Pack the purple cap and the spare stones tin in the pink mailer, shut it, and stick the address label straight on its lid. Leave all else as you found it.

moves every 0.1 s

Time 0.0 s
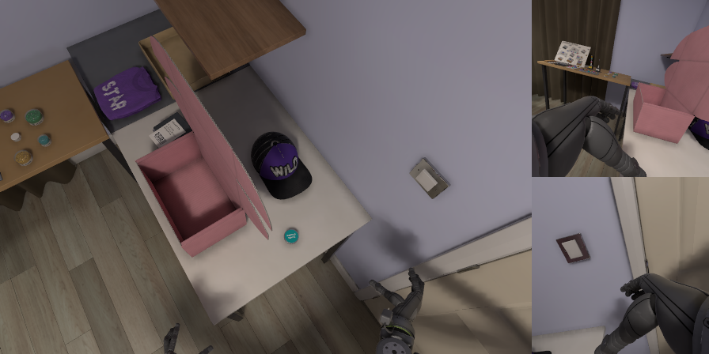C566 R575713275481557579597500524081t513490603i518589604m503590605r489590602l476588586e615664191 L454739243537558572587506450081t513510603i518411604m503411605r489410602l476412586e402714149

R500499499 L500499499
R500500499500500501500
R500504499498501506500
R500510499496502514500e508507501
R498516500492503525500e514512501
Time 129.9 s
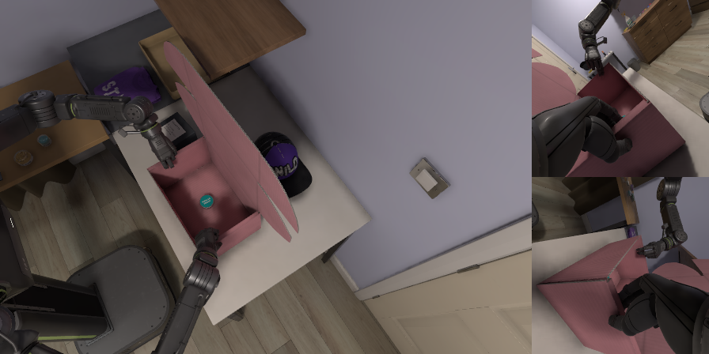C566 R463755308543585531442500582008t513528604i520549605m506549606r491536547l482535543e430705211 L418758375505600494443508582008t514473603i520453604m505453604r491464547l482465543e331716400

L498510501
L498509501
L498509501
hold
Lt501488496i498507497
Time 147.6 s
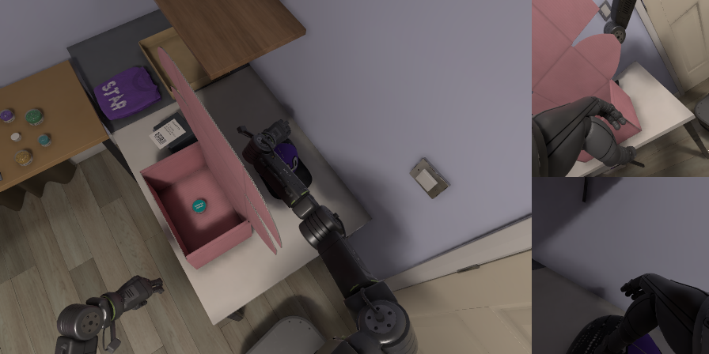C566 R505756404488589545579481559081t512490603i517589604m503589605r490590602l476588586e537721307 L424741269506600505427508432035t513484604i520437605m506437605r492466556l482467550e407708179

R501500498
hold
hold
R502511501500496501500
R503524504500493501500
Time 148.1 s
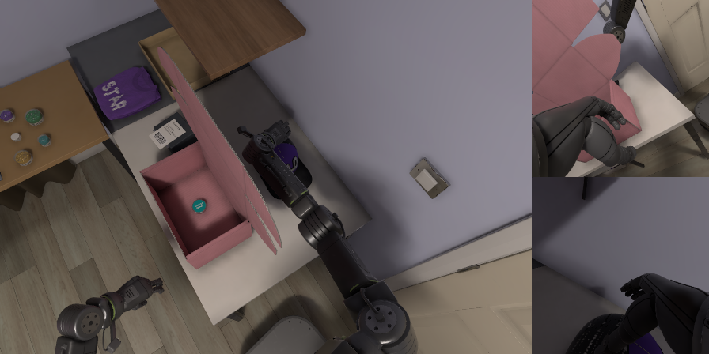C566 R505758404487589544578481560081t513490603i517589604m503589605r490590602l476588586e536720307 L424741268506600505427508432035t513484604i520437605m506437605r492466556l482467550e407708179

R504534504500493501500
R503536503500495500500
R502535501
R501531499
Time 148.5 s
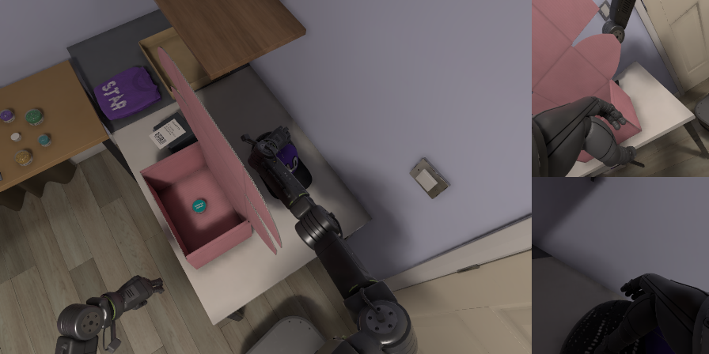C566 R506771406485589544574481564081t513490603i517589604m503589605r490590602l476588586e534719307 L424741269506600505427508432035t513484604i520437605m506437605r492466556l482467550e407708179

R501520497
hold
Rl500501500
Rl498501500
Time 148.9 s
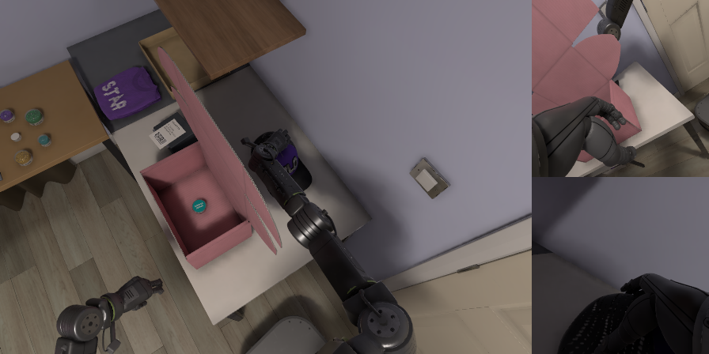C566 R506774405485589543574481565081t513490603i517589604m503589605r490590602l478590584e529715308 L424740268506600505427508432035t513484604i520437605m506437605r492466556l482467550e407708179

Rl498500501
Rl498497502
hold
Rt500502501i500493501m500498500r500497500l499496503
Rt500504501i500491501m500495500r500495500l499497502
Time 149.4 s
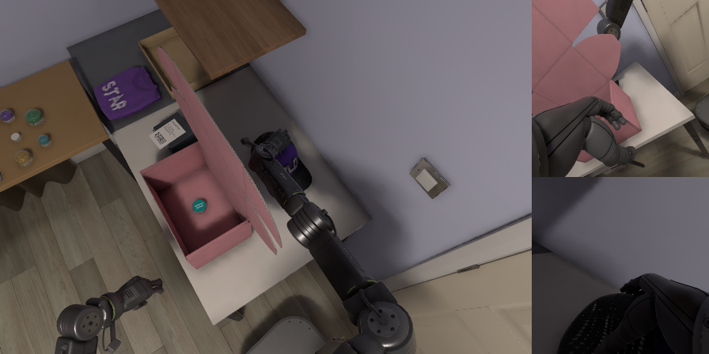C566 R506774405486589543574481565081t513490604i517585605m503588605r490589602l477590584e529714308 L424741268506600505427508432035t513484604i520437605m506437605r492466556l482467550e407708179

Rt500505501r500495500l499498502
Rt500505501i500494500m500496500r500495500
Ri500494500m500496500r500495500
Ri500494500m500495500r500495500
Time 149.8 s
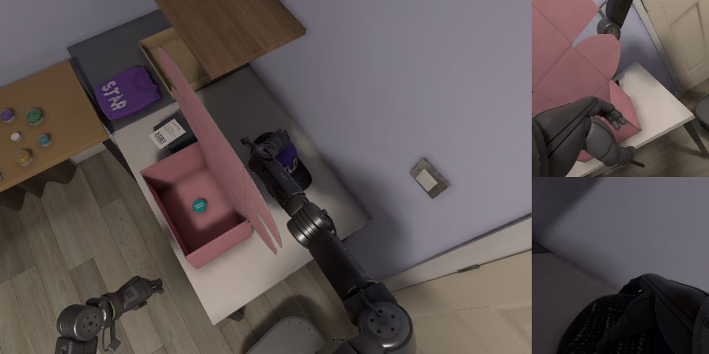C566 R506774405486589543574481565072t513495604i517576605m503583605r490582602l477590584e529714308 L424741268506600505427508432035t513484604i520437605m506437605r492466556l482467550e407708179

Ri500494500r500495500
Ri500494500m500495500r500495500
Rt500502500i500494500m500495500r500495500
Rt499503499i500494500m500495500r499495500
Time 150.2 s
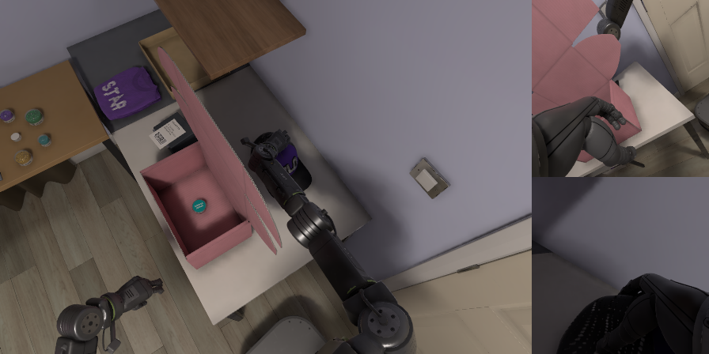C566 R506774405486589543574481565064t513497605i517569605m504576605r490577602l477590584e529714308 L424740268506600505427508432035t513484604i520437605m506437605r492466556l482467550e407708179

Ri500495500m500495500r499495500
Rt499504500i500495500m500495500r500495500
Rt500505500i500495500m500495500r500495500
Rt500506500i500495500m500495500r500495500
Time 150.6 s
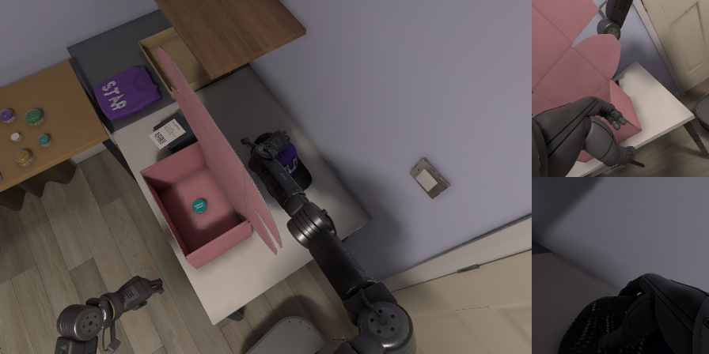C566 R506774405486589543574481565053t513501605i517564605m504571605r490571602l477590584e529714308 L424741268506600505427508432035t513484604i520437605m506437605r492466556l482467550e407708179

Ri500495500m500495500r500495500
Rt500505500i500495500m500495500r500495500
Rt500505500i500495500m500495500r500495500
Rt500505500i500495500m500495500r500495500
